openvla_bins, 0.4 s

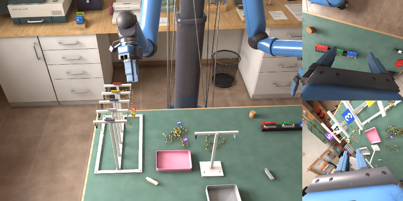R -69 -83 1148, 10 99 1, 46 -6 88, 24. L 702 -41 1383, 3 75 66, 100 -7 3, 94. Base. Camera 1055, -3 -75 -66

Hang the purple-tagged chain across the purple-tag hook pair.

175 155 168 161 154 131 64 128 128 128 128 128 128 255 128 128 128
